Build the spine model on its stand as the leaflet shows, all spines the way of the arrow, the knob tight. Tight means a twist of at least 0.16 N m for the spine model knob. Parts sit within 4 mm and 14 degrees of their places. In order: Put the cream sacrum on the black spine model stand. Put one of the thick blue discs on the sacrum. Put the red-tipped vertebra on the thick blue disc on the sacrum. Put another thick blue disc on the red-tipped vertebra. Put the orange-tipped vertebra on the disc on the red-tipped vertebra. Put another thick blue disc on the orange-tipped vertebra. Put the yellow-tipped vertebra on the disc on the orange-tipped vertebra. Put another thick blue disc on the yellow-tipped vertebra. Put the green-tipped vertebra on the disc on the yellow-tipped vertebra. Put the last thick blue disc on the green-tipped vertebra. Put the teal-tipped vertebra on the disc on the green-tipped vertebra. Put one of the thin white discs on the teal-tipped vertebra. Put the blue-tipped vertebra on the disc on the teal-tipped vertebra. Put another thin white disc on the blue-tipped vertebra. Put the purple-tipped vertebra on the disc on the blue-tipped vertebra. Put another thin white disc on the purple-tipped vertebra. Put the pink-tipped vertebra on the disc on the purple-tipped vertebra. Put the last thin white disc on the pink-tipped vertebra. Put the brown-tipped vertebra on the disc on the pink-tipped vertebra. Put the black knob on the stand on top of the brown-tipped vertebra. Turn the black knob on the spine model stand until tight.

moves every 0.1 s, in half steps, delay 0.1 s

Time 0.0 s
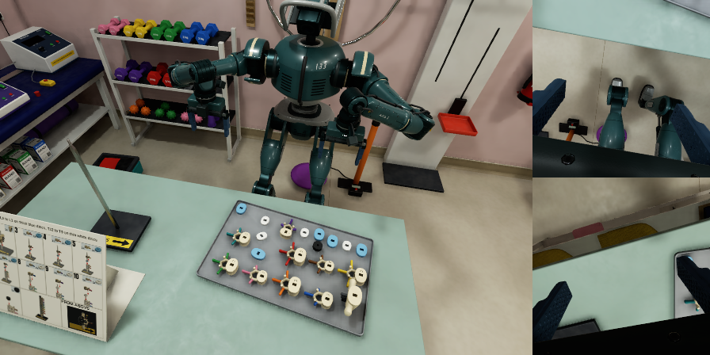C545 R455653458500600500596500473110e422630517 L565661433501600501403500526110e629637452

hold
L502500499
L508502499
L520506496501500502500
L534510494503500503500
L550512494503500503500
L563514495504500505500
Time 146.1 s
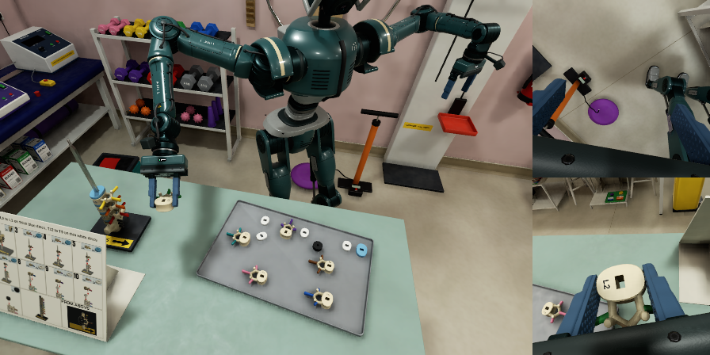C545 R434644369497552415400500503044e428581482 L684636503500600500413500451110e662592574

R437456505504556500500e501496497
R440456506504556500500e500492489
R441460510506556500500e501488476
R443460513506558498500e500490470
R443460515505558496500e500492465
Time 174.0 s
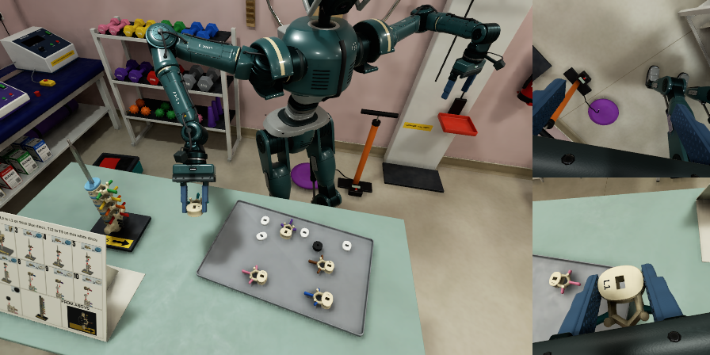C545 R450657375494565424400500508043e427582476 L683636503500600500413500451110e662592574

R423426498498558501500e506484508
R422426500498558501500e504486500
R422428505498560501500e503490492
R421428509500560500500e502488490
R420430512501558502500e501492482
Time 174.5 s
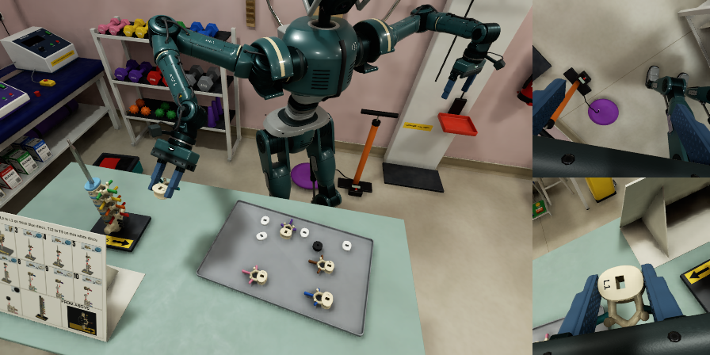C545 R430637376456564437418500558043e428578476 L683636503500600500413500451110e662592574

R420434516503558501500
R420436521502560499500
R421440525501560497500
R421444529501560497500
R424448530503558497500
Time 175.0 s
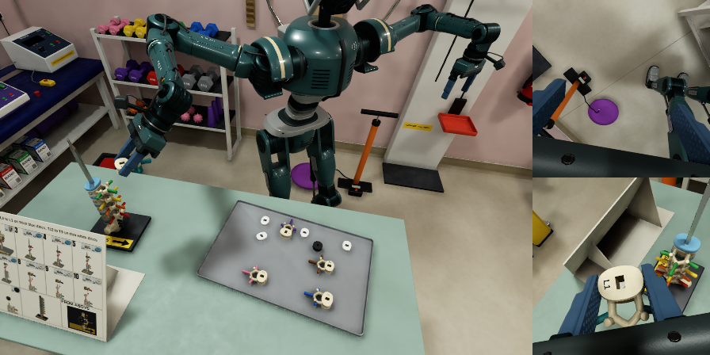C545 R409620382431565469459501591043e428576470 L684636503500600500413500451110e662591574

R425452534502558495500e502502469
R431458536500556496500
R441468534500548496500
R453476528500540496500
R467484520500528496500
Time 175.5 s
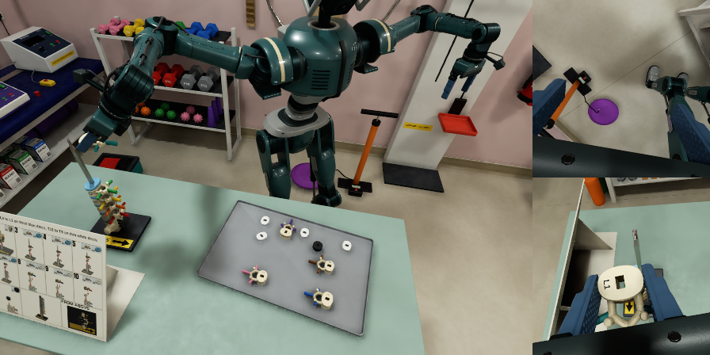C545 R392610391428570505507500600043e429576462 L683636503500600500413500451110e662592574

R479490513499518498500
R491494508
R497498503
hold
hold
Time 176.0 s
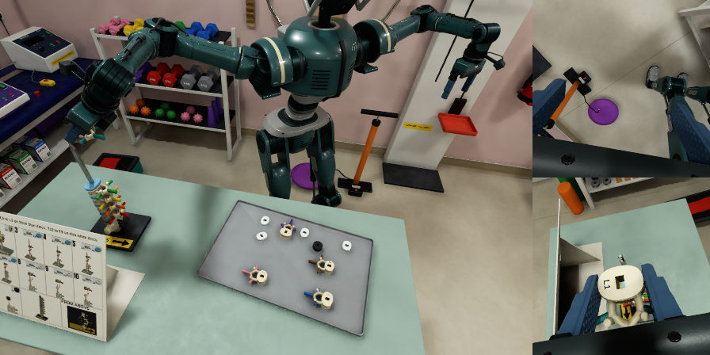C545 R388608393430571512518501598043e429576461 L684636503500600500413500451110e662592574

R481500501
R464500507
R454500509
R456502508
R470506506
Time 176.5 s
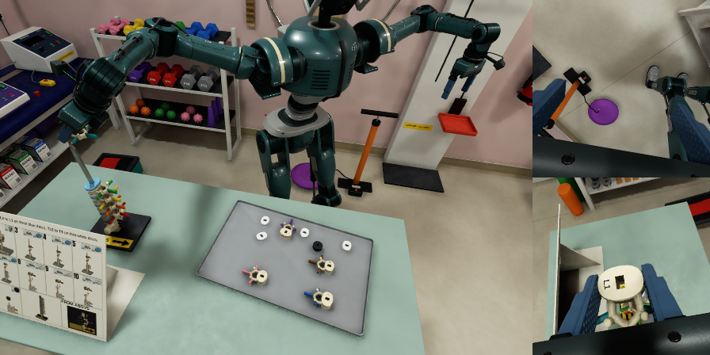C545 R381608395430571513518500598043e429576462 L683636503500600500413500451110e662592574

R486512504
R497512499
R500514500
R502518499
R500520500
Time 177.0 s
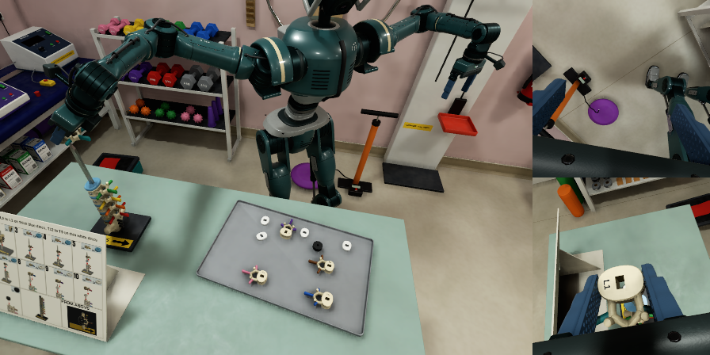C545 R378611395430571512518501598043e428577462 L683636503500600500413500451110e662592574

R500524500
R500526500
R500528500
R500530500
R502546499
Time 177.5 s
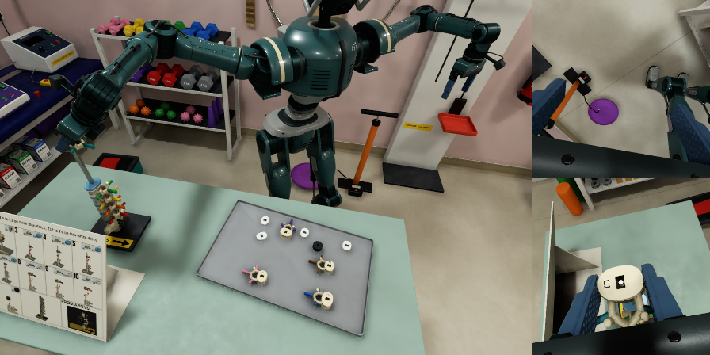C545 R378617395430570512518501598043e428578462 L683636503500600500413500451110e662592574

R502564499
R500582500
R500594500
R502594499
R500584500e496524480
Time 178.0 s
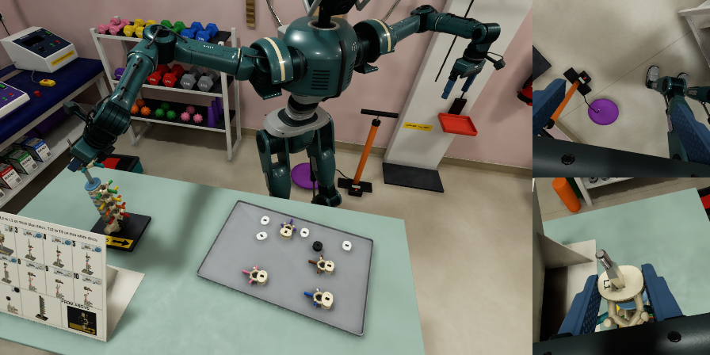C545 R378638395430570512518500598043e427582460 L683636503500600500413500451110e662592574

R500562500
R500538500
R502518499
hold
hold
